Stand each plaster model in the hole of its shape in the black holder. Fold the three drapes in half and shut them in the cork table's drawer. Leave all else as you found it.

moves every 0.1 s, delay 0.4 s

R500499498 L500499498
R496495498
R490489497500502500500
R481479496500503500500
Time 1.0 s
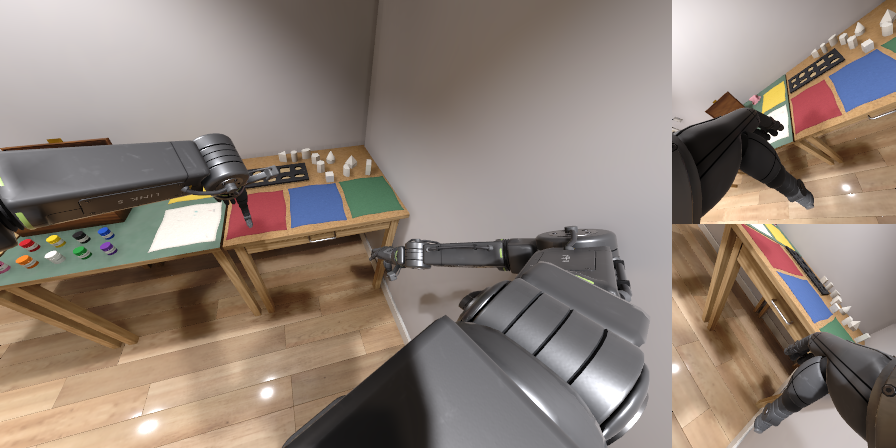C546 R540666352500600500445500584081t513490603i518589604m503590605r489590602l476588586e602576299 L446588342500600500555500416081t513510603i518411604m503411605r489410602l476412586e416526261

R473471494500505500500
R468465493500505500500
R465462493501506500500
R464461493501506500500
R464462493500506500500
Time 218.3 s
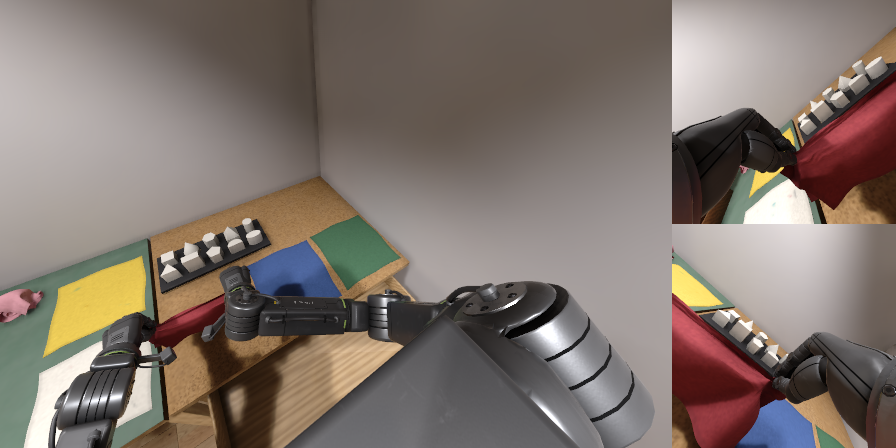C546 R434635319478591534450459576000t513533602i518540605m504537605r489538602l477540592e530619292 L392635292478591534550540424000t513467605i519457606m504462604r490461603l477460592e423619186

hold
hold
R509500500501500501500 L508500500501500501500
R517501501 L516501501
R529502502502500501500e527509488 L528502501502500501500
R537503503502500502500e535513478 L537502502502500502500
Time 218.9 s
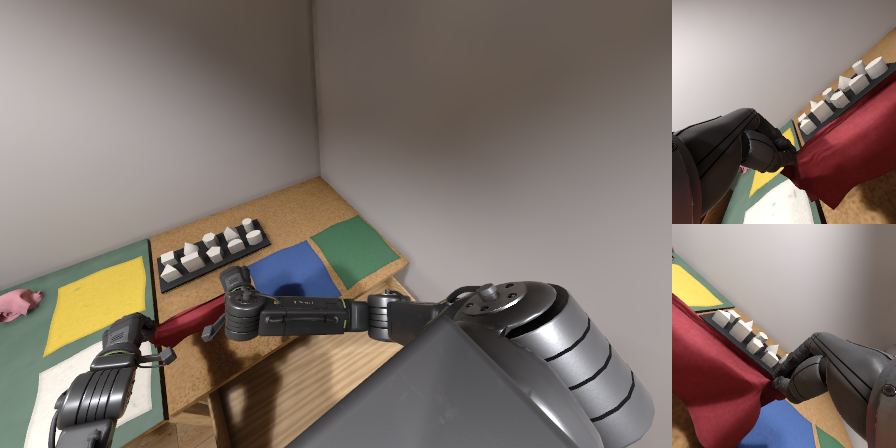C546 R434635319478591534450459576000t513533602i518540605m504537605r489538602l477540592e530619292 L392635292478591534550540424000t513467605i519457606m504462604r490461603l477460592e423619186

R543504503503501502500e540514470 L542503502503500502500
R544504503503501502500e543509475 L544504503503500502500
R544506501504501502500 L543506501503500502500e532508498
R542509499 L542508499503500502500e532506495
R536513494503500501500 L537512493e530503489
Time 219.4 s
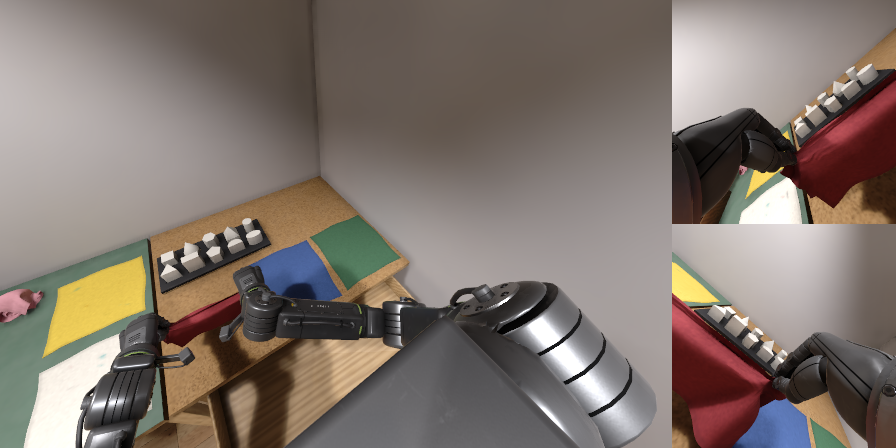C546 R441636320476591535450458576000t513533602i518540605m504537605r489538602l477540592e539621289 L400636293476591535550542424000t513467605i519457606m504462604r490461603l477460592e429622186

R530516488 L531516488e528501485
R524519483 L524519483e524498480
R520521479 L520521479e522496478
R518522478499500499500 L517522478499501499500e519494477
R517523477498500498500 L516523477498501499500e517494478
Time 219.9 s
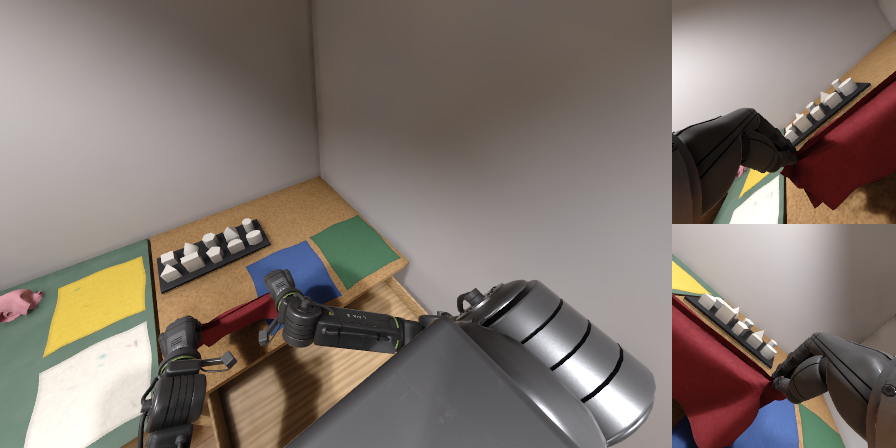C546 R460640320474588539452453574000t513533602i518540605m504537605r489538602l477540592e557623281 L419640292474588539548547426000t513467605i519457606m504462604r490461603l477460592e443625184

R516522477497500498500 L516522477497500498500e516493479
R516522477497500498500 L516522476497500498500
R515522476497500498500 L515521476497500498500
R516521476497500498500 L515522475497500498500
R515521476497500498500 L515522476497500498500
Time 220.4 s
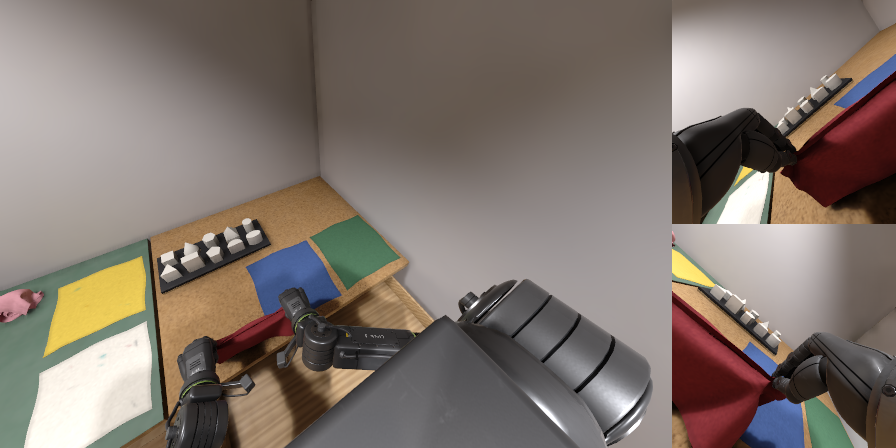C546 R468649311475589538451454574000t513533602i518540605m504537605r489538602l477540592e566622275 L427649284475589538548546425000t513467605i519457606m504462604r490461603l477460592e452624175

R516521476496500498500 L515522476496500498500
R516521476496500497500 L515521476496500497500
R516521476495500497500 L515521476495500497500
R515521476495500496500 L515521476495500497500
R515521476495500496500 L516521476495500497500e508491487
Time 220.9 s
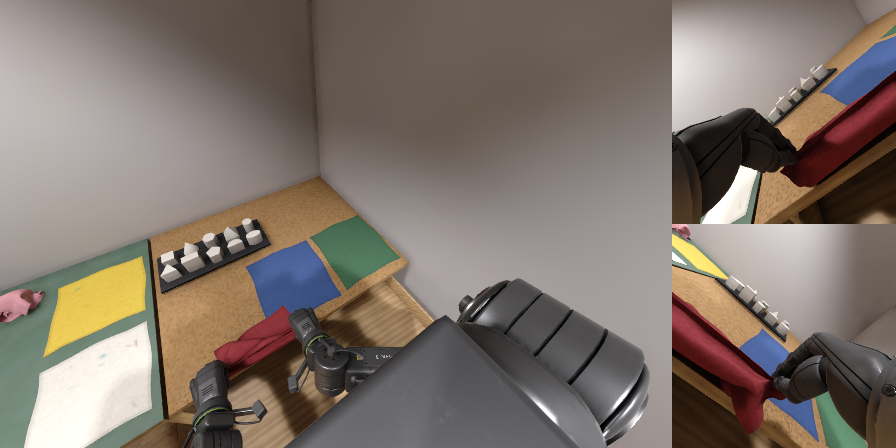C546 R475659301477591534450459576000t513533602i518540605m504537605r489538602l477540592e572621269 L433659274477591534550541424000t513466605i519457606m504462604r490461603l477460592e459620167

R516521477495500496500 L515520476495500497500t505462476
R515520478495500497500 L515520477494500496500
R514520479495500497500e506497494 L513520479494500496500
R513519481495500497500 L512519481494500496500
R512519482494500496500 L511519482495500497500
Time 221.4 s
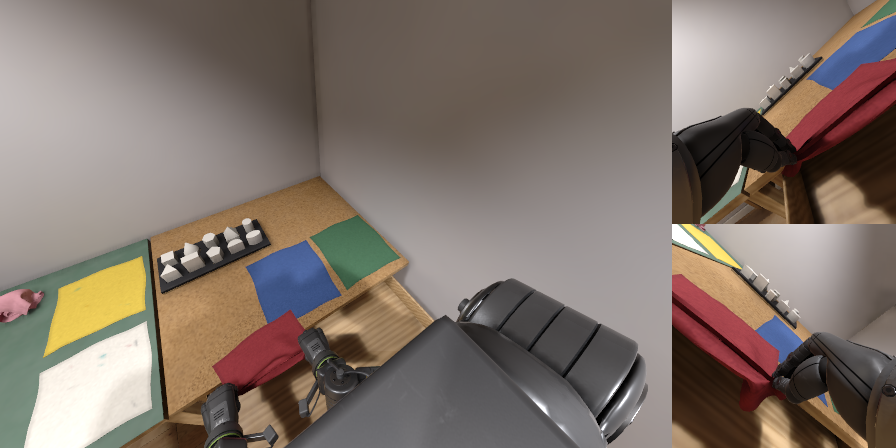C546 R481668291482594528448467579000t513533602i518540605m504537605r489538602l477540592e576620263 L440668264481594528551534421000t513466605i519457606m504461604r490461603l477460592e464616161

R511518483494500496500 L511519483494500497500
R511519484494500496500 L511519483494500496500
R510520484494500496500 L510520484494500496500
R510520486495500496500 L509521485494500496500
R509520487495500496500 L508520487495500497500
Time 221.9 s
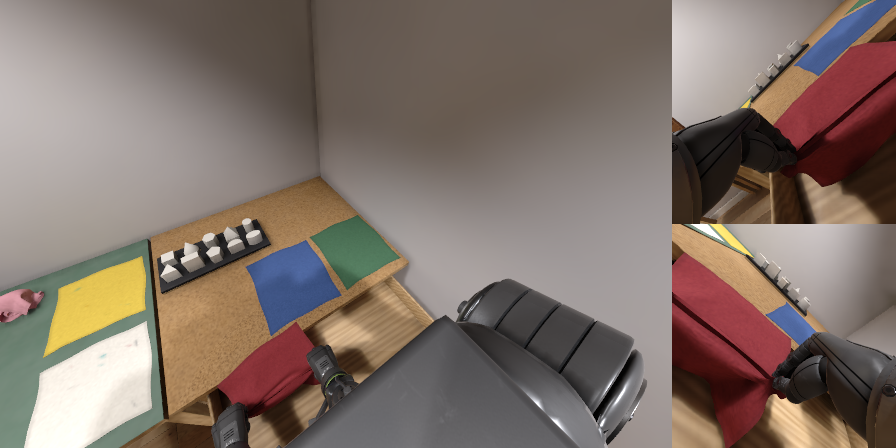C546 R487676282486597520447475581000t513533602i518540605m504537605r489538602l477540592e579619260 L446676255486597521553525419000t513466605i519457606m504461604r490461603l477460592e467613157

R508519489495500497500 L507519488495500497500
R507519489495500497500 L507519489495500497500
R506519490495500497500 L506519490495500497500
R506519491496500497500 L506520491495500497500
R506520491496500497500e496502501 L505519491496500497500
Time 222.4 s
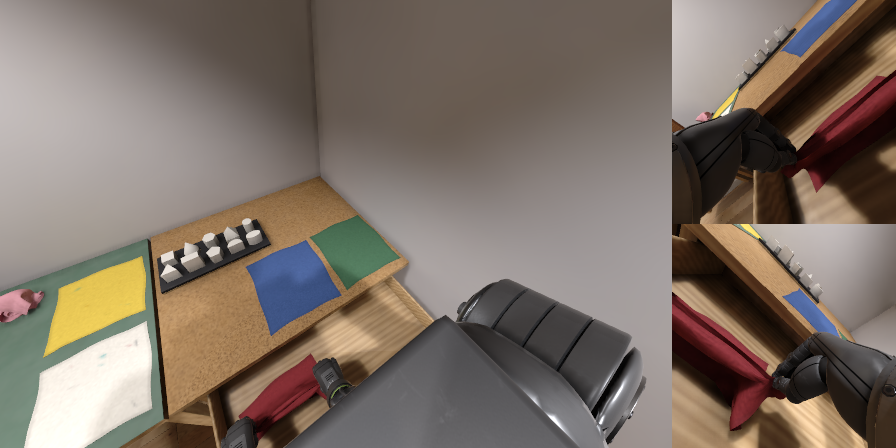C546 R492685275492599513446485583000t513534602i518540605m504537605r489538602l477540592e579619257 L450685248492599513554515417000t513466605i519457606m504461604r490461603l477460592e468612156

R506520492496500497500 L505520491496500497500e496503503
R506520492495500497500 L505520491496500497500e491504503
R505519492495500497500 L505519492496500497500e491505504
R505516493496500497500 L504516493496500498500e491504503
R504512495497500498500 L504512494497500498500e491503503
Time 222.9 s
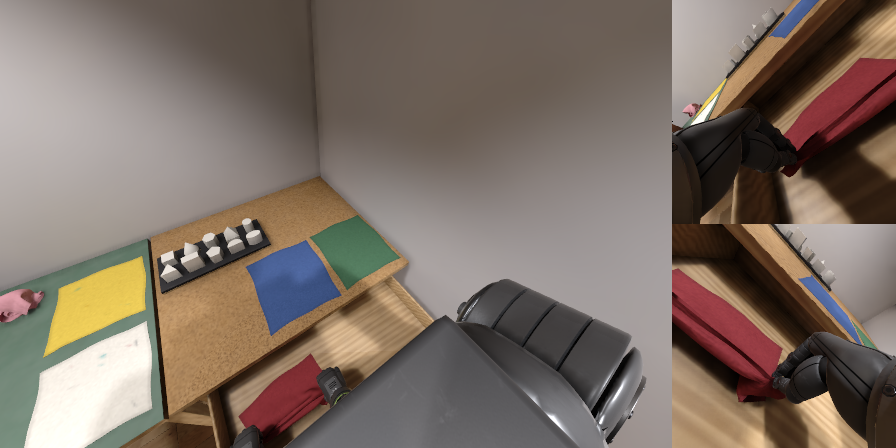C546 R494693271495600507446492583000t513534602i518540605m504537605r489538602l477540592e578619256 L453693244495600506554508416000t513466605i519457606m504461604r490461603l477460592e469613157

R502507497 L502507496498500499500e493502502
hold
hold
hold
hold
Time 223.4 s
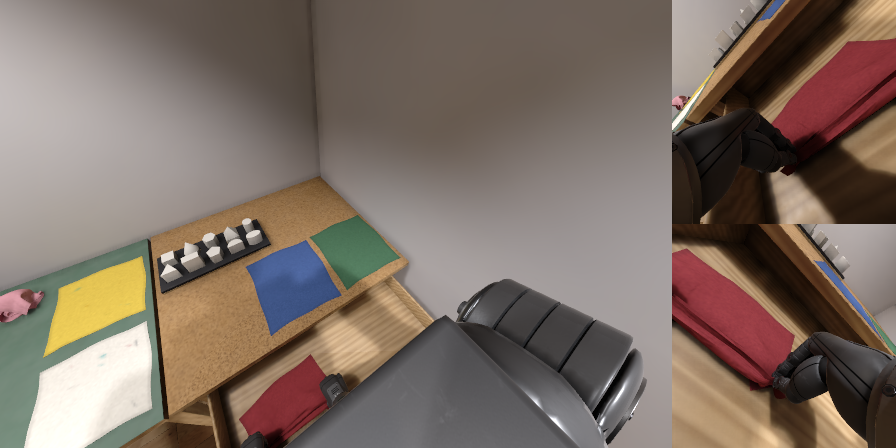C546 R496700268499600501445499584000t513534602i518540605m504537605r489538602l477540592e576620256 L455700241499600501555501416000t514466605i519457606m504461605r490461603l477460592e466614158

R501494500 L500494500
R501487499501500500500 L500487499
R501477499 L501478499501500501500
R501470498502500501500 L501471498502500501500
R502466498502499502500 L501466498502500501500
R503465497502499502500 L501464498502500501500
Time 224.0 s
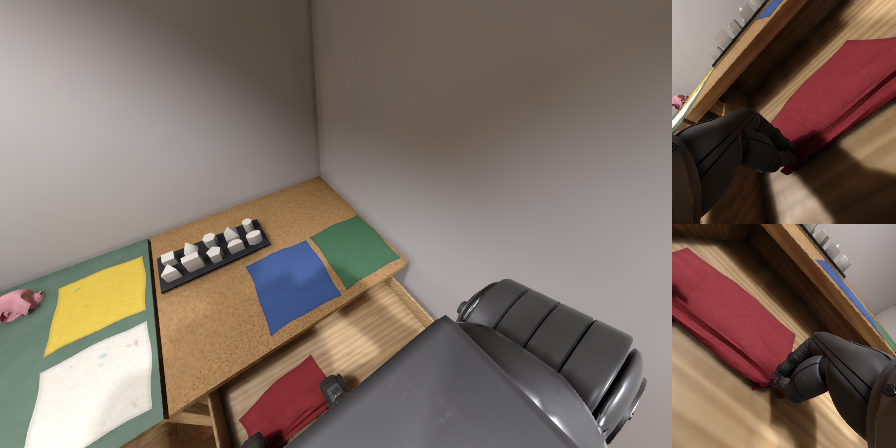C546 R496701267500600500445499584000t513534602i518540605m504537605r489538602l477540592e576620256 L455701240499600500555501416000t514466605i519457606m504461605r490461603l477460592e464615158

R503465497502500501500 L502465496502500502500
R503465496503500501500e513492499 L503465495503500502500e501485483
R504465494503500501500e513492499 L504465494503500502500
R505465492503500502500 L504465493503500502500
R506465491 L505465492
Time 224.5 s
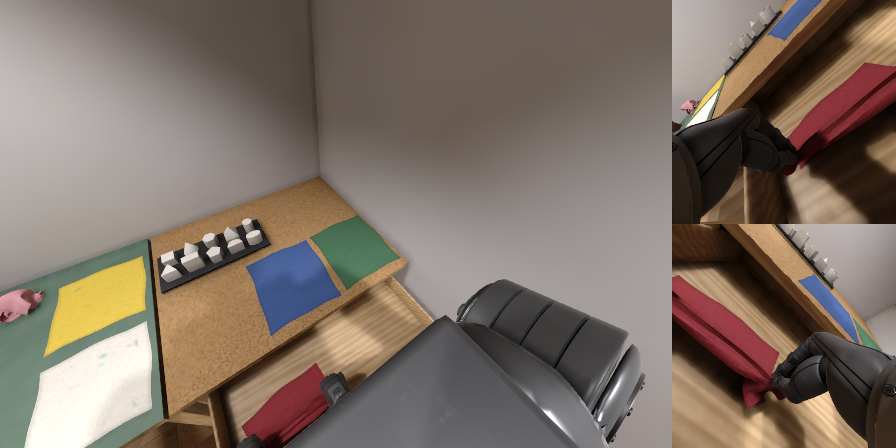C546 R497687266498600503445496583000t513534602i518540605m504537605r489538602l477540592e581617255 L456687239498600503555503416000t514466605i519457606m504461604r490461603l477460592e464610153

R506467491502500502500e513490488 L506467491502500501500
R505472493502500501500e511490485 L505472492502500501500
R504478494502500501500e509491484 L504478494502500501500
R502487497e505494489 L502487496
R501494499501500500500
